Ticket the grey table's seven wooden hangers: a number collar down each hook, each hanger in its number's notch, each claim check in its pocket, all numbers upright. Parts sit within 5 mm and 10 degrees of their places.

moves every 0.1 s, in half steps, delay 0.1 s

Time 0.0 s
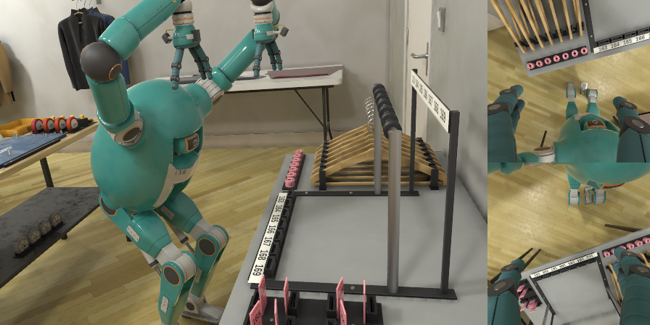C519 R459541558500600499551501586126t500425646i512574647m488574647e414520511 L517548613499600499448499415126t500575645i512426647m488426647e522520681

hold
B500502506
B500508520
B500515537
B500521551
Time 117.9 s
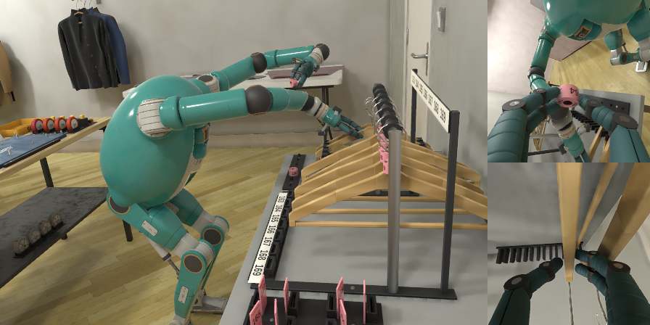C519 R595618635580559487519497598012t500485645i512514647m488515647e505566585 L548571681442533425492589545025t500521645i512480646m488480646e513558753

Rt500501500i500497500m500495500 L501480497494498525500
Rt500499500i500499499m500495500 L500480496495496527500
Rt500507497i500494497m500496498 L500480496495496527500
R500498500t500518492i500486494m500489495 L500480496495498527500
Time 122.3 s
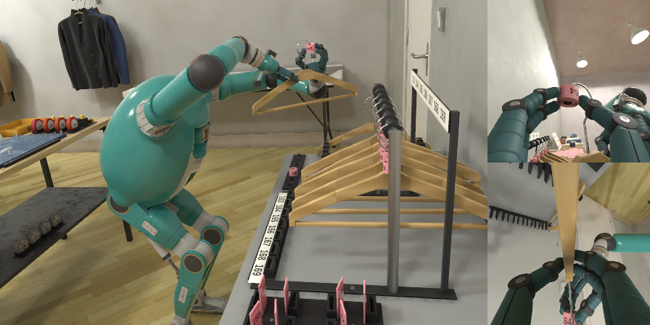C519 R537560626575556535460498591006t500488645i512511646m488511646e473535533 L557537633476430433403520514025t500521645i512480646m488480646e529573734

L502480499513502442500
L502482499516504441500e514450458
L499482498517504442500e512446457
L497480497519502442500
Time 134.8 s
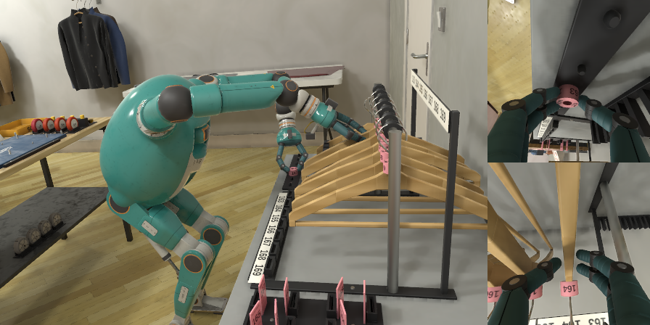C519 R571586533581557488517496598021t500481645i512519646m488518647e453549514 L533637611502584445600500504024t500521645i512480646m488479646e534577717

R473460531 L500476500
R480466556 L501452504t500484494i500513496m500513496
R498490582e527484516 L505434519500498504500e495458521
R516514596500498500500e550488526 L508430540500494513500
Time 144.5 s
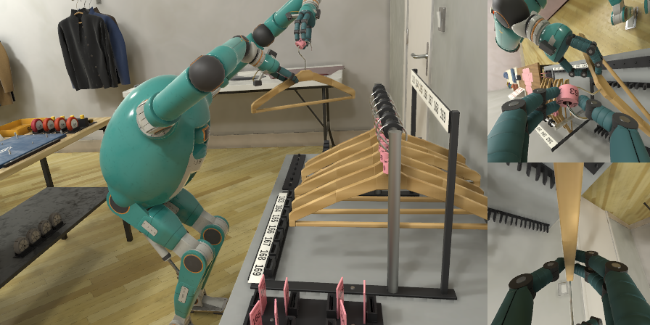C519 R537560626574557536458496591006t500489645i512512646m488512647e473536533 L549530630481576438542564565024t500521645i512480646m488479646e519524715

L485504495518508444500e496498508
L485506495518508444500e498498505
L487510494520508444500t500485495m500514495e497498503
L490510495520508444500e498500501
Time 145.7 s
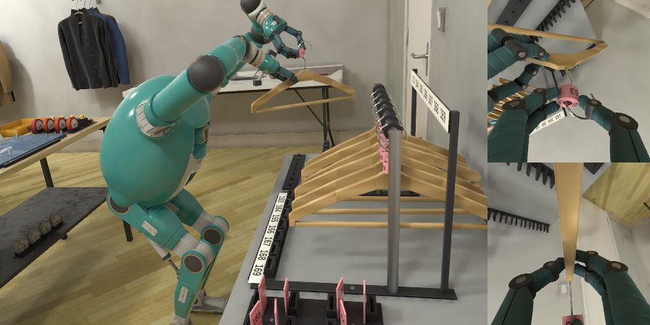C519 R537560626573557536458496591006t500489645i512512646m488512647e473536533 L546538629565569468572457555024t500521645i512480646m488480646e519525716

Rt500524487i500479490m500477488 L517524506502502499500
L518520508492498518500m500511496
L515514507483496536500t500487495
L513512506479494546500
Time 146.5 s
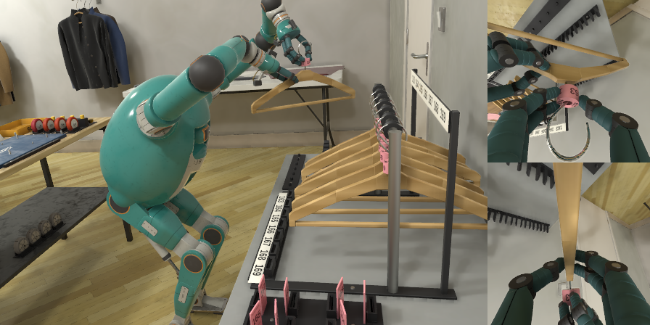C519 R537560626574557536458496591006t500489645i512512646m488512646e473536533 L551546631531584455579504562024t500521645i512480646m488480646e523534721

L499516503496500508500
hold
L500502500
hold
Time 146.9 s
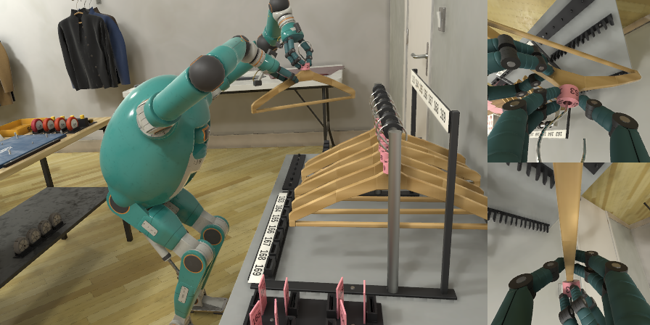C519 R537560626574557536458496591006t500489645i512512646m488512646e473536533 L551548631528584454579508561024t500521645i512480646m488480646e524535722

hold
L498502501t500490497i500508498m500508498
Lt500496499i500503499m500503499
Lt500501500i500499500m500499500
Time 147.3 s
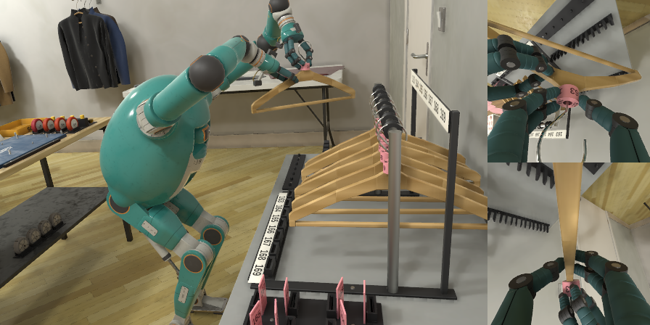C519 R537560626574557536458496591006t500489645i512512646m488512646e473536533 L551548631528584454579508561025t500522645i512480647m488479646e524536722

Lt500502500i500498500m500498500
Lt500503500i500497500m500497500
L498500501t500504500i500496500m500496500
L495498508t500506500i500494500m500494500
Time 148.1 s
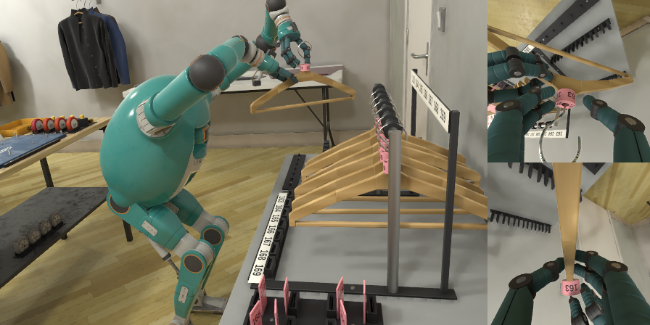C519 R536560625576557532464496593006t500489645i512512646m488512646e473535534 L547546637528584454578508561041t500530645i512471647m488472646e522535727

R480504486499530498500 L475490543500502500500
R477504485499534498500 L478494551500506500500
R477504483499536498500e505468532 L482502556500510500500
R478506480499536498500 L487508558502512499500e473514555
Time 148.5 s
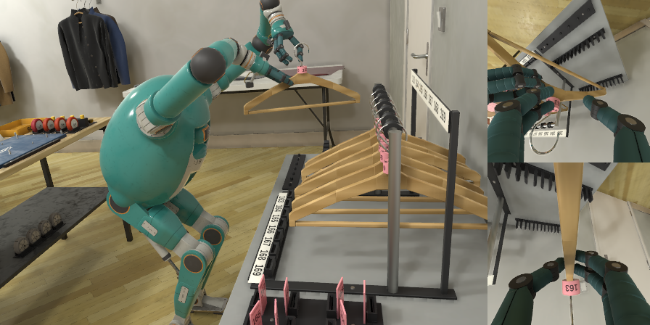C519 R532561621582556512487497599006t500489645i512512646m488512646e475529539 L542545647526584452581508558042t500530645i512471647m488471646e518537737

R478506480499536498500 L491512557502514499500e471514553
R481508477499536498500 L493514556501516497500
R484510474499536498500 L494516558501516497500
R487512471499536498500 L494514558500516500500
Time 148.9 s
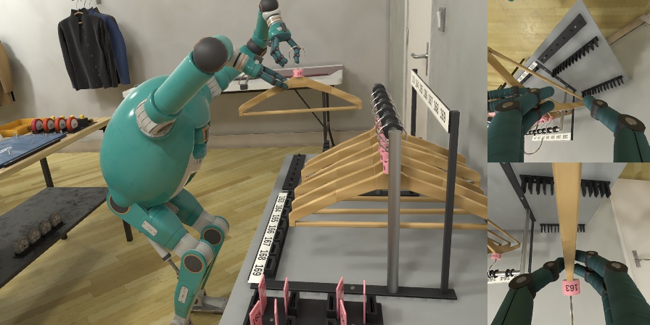C519 R528563615583555489515498599006t500489645i512512646m488512646e477525546 L540548660523584450587505549042t500530645i512471647m488471646e511541749

R490514467499536498500 L494514558500516500500
R496520459500536500500 L494514558501516497500
R502524452500536500500 L494514558501516497500
R507530444500536500500e509508507 L493514556500516500500
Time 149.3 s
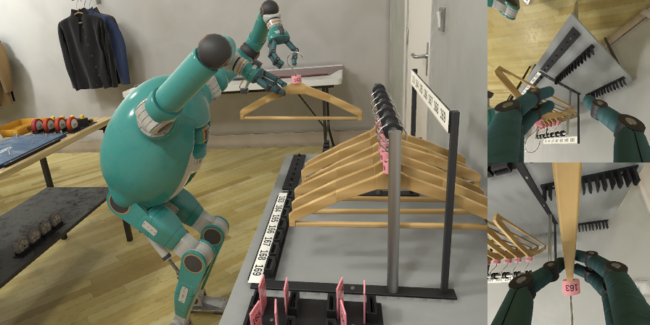C519 R526567605577554467541497591006t500489645i512512646m488512646e479524550 L539551673518584448593504538042t500530645i512471647m488471646e502545759

R514532439498534501500e507510495 L493514556500516500500
R529530429498522501500e496522465 L494514558501514497500
R544528418e479532437 L494516558501514497500
R553526412500496500500 L493516556502516499500
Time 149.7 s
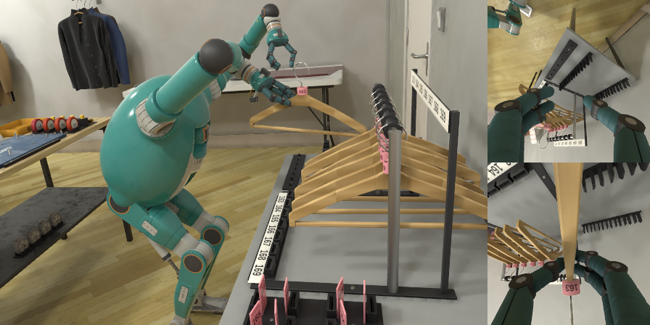C519 R534575587570555454555498583006t500489645i512512646m488512646e478529544 L537555687512583446597502525042t500530645i512471647m488471646e492548766

R555522413499488498500 L493514556502516499500
R556520415499484498500 L494514558502516499500
R558518415500482500500 L495512555499516498500
R559516416500476500500 L495512549499514498500
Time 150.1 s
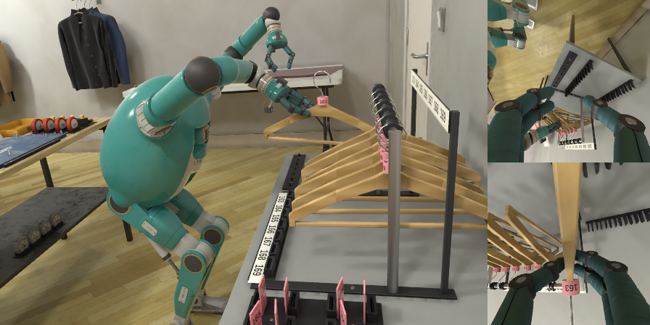C519 R546579571575555462547498588006t500489645i512512646m488512646e468538527 L536557698507583445599501515042t500530645i512471647m488471646e483549771

R558514419499470498500e432528444 L495512544502512499500
R551510430499468498500e439522456 L495510538502510499500
R543504444499470498500 L497508531500508500500
R530502461500478500500 L498506524500506500500
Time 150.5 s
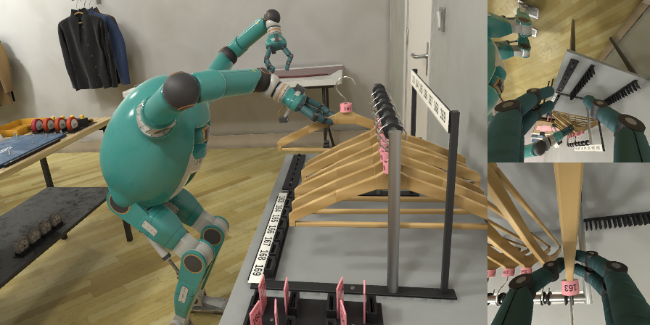C519 R558581555582554481524498597006t500489645i512512646m488512646e455544517 L534560708503584445600501506042t500530645i512471647m488471646e478549773

R520502473500484500500 L498504518502504499500
R510500486 L499502509
hold
R500498500 L500500500
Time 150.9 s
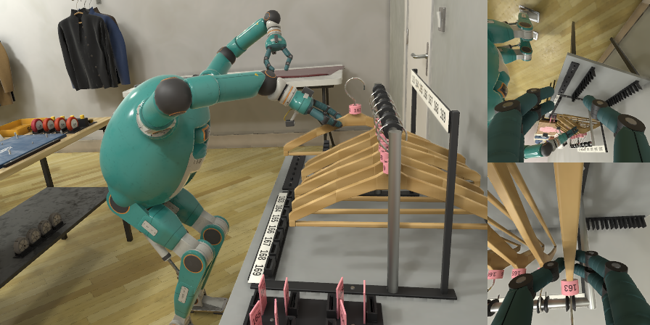C519 R560582552583554485519498598006t500489645i512512646m488512646e452545515 L534560709503584446600500505042t500530645i512471647m488471646e477549773

hold
R504496500499500498500
R516486498
R532476495501500497500
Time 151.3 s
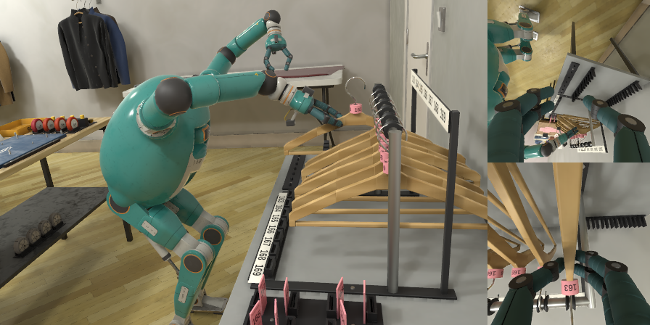C519 R563580552583554485519498598006t500489645i512512646m488512646e453545516 L534560709503584446600500505042t500530645i512471647m488471646e477549773

R538478492
R540488492
R537500491i500479489m500476487
R533508492
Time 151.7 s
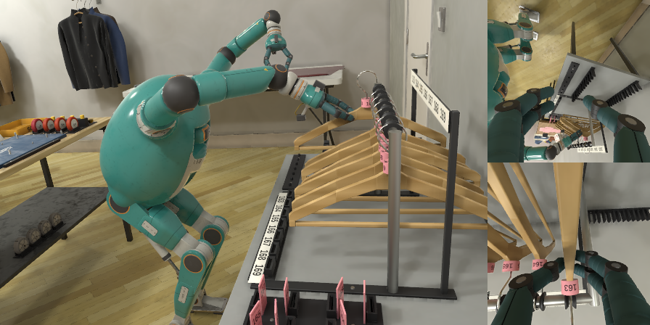C519 R571578550583553485519497598006t500489645i512512646m488512646e458545518 L534560709503584446600500505042t500530645i512471647m488471646e477549773

R528518494
R521526494
R514530497
R508532497
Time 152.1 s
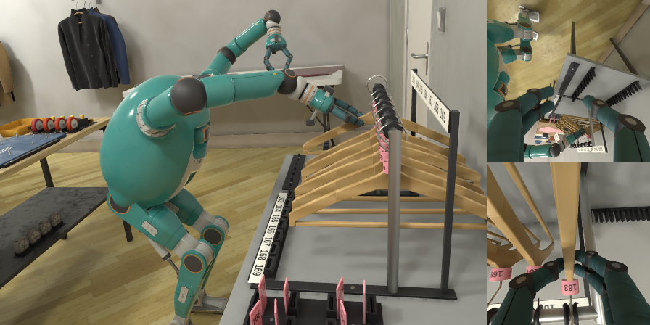C519 R575583549583553485519497598006t500489645i512512646m488511646e462547519 L534560709503584446600500505042t500530645i512471647m488471646e477549773

R504530499e504506500
R502526499
R500514500
hold
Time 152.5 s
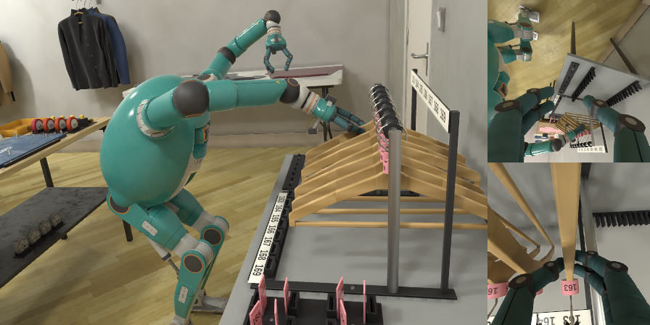C519 R576588549583553485519497598006t500489645i512512646m488511646e463549519 L534560709503584446600500505042t500530645i512471647m488471646e477549773

hold
Rt500518491i500484492m500482491
Rt500506498i500494498m500494498
Rt500499500i500501500m500501500
Rt500498500i500502500m500502500
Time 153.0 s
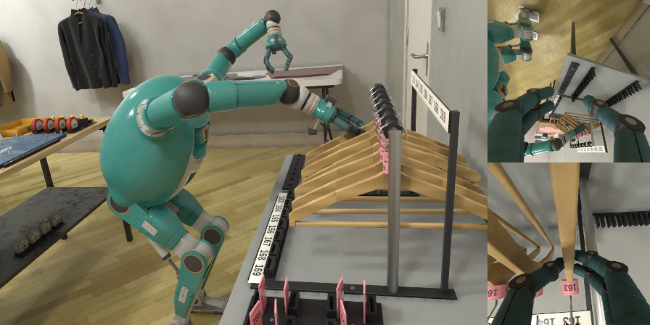C519 R576588549583553485519497598008t500487645i512513646m488512647e463549519 L534560709503584446600500505042t500530645i512471647m488471646e477549773

Rt500497500i500503500m500503500
Rt500497500i500504500m500504500
Rt500494500i500506500m500505500
Ri500504501
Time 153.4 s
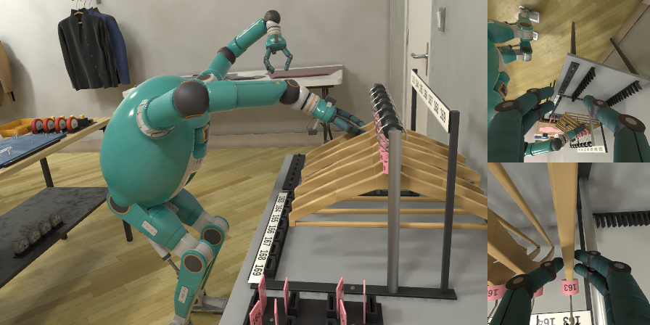C519 R576588549583553485519497598018t500482645i512518646m488517647e463549519 L534560709503584446600500505042t500530645i512471647m488471646e477549773

Rm500503500
hold
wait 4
R498498501
R487484505
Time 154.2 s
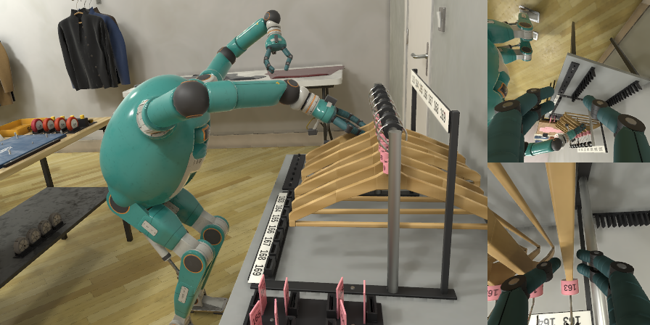C519 R576588549583553485519497598022t500480645i512519647m488519647e463549519 L534560709503584446600500505042t500530645i512471647m488471646e477549773

R471466509
R452450509
R438444510501500504500
R422450503502500510500
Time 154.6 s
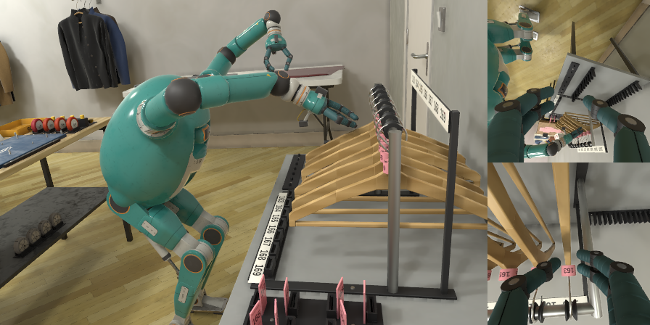C519 R566579551583554485519497598022t500480645i512519647m488519647e455545516 L534560709503584446600500505042t500530645i512471647m488471646e477549773

R412460498503500514500
R406470494504502518500
R405476490503502520500
R405478490504500522500
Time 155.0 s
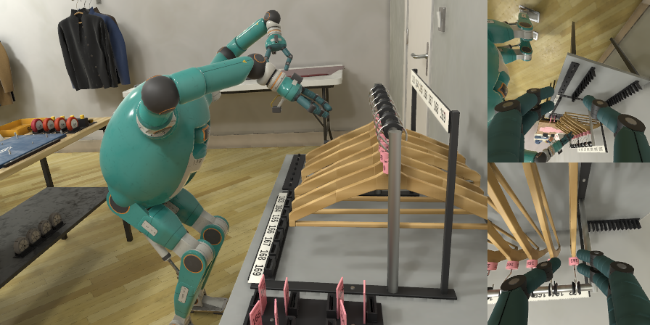C519 R543571549575565486520498598022t500480645i512519647m488519647e442543513 L534560709503584446600500505042t500530645i512471647m488471646e477549773

R403478491506502521500
R402478489504502522500
R403476491504502522500
R405476490504502522500
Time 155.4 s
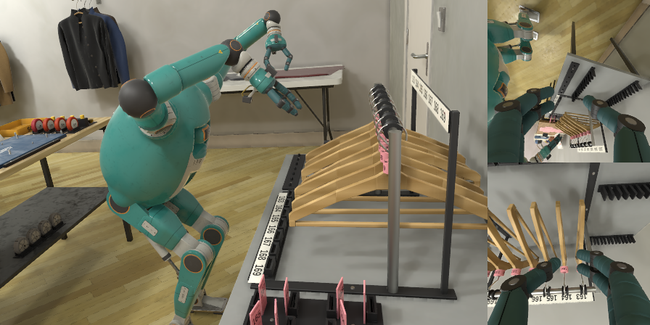C519 R524566547565575487522498598022t500480645i512519647m488519647e429544510 L534560709503584446600500505042t500530645i512471647m488471646e477549773

R405478490504502522500
R402476489504502522500
R405476490506502521500
R414480491505502519500
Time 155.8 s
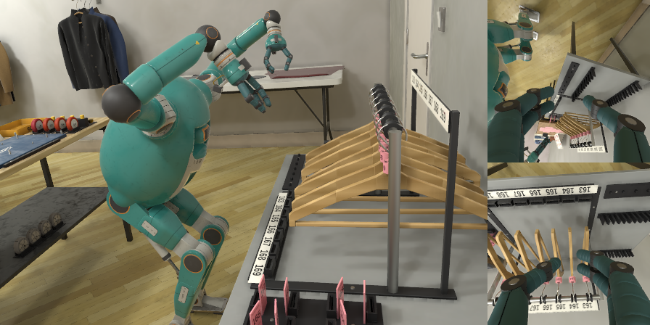C519 R502562545553584488523499597022t500480645i512519647m488519647e419546510 L534560709503584446600500505042t500530645i512471647m488471646e477549773

R424482492502500518500
R442486494503500514500
R460490496502502510500
R480494497
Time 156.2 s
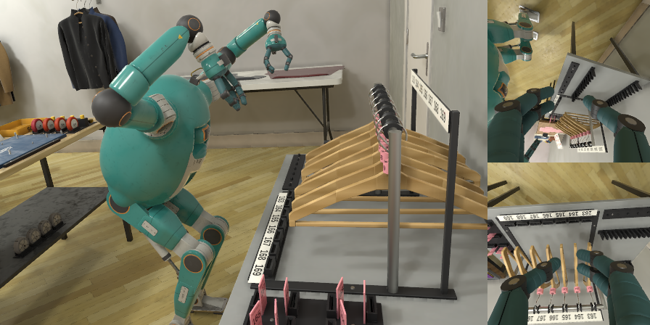C519 R488558544544589489524500597022t500480645i512519647m488519647e414548509 L534560709503584446600500505042t500530645i512471647m488471646e477549773

hold
hold
hold
B500499500
B500497500
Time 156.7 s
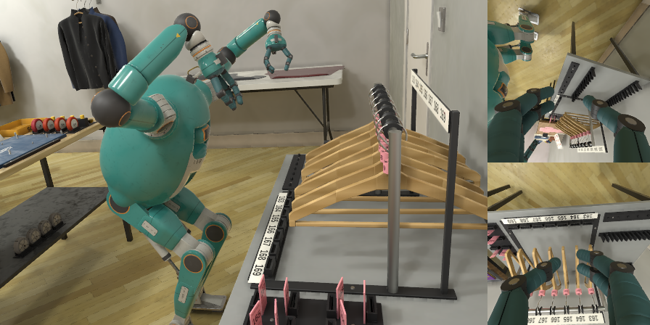C519 R488558543543589489524500597022t500480645i512519647m488519647e414548509 L534560709503584446600500505042t500530645i512471647m488471646e477549773

L500500500 B501494500
B502491500
B502487500
B502484500
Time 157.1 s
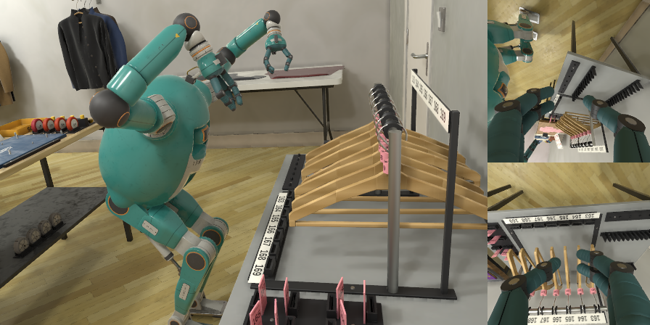C519 R488558539543589489524500597022t500480645i512519647m488519647e414548506 L534560705503584446600500505042t500530645i512471647m488471646e476549769

B503481500
B503479500
B504476500
B504474500
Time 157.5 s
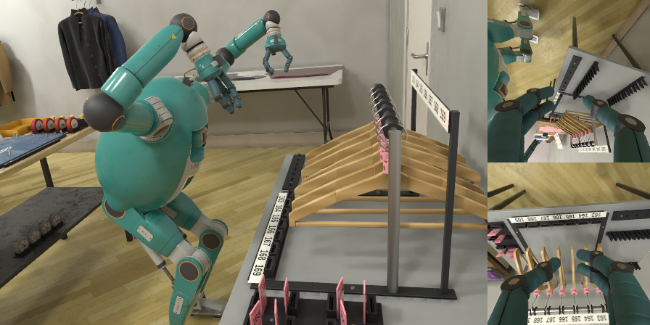C519 R486558529543589489524500597022t500480645i512519647m488519647e413548496 L532560695503584446600500505042t500530645i512471647m488471646e475549760

B504472500
B505469500
B505467500
B505466500
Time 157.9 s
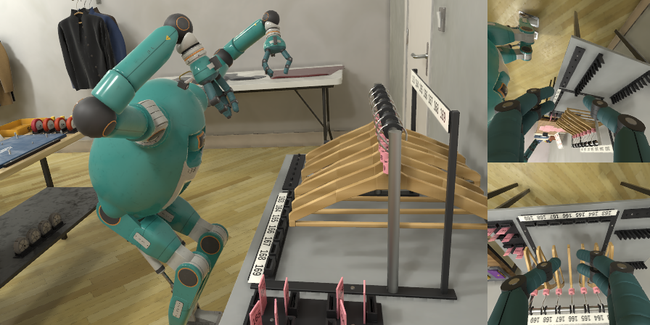C519 R485558517543589489524500597022t500480645i512519647m488519647e411548483 L531560683503584446600500505042t500530645i512471647m488471646e473549746

B505465500
B506463500
B506462501
B506462501
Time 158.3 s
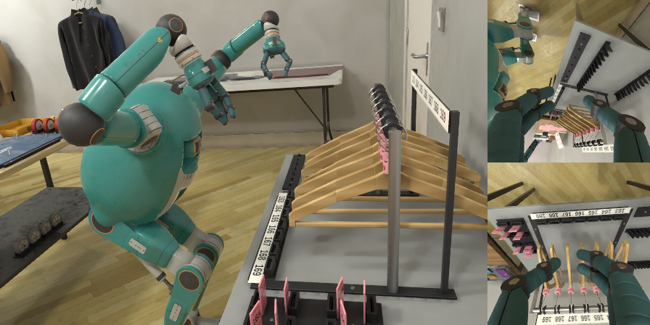C519 R483558501543589489524500597022t500480645i512519647m488519647e409548467 L529560667503584446600500505042t500530645i512471647m488471646e471549730

B506461500
B506461500
B506462500
B505462500
